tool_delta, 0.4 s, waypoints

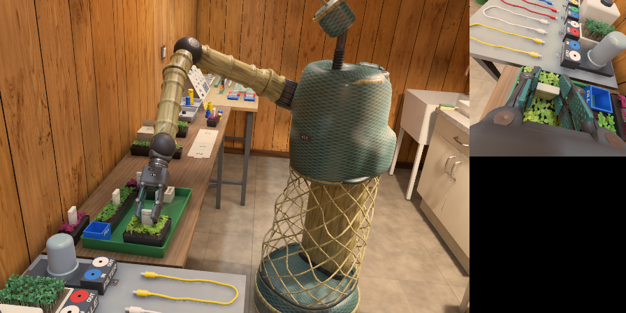R -229 642 1017, -9 67 -73, -99 0 12, 36. Base. Camera 1575, 2 39 92, 100 -6 0

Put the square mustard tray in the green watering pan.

R491496513500499500490 B500500500
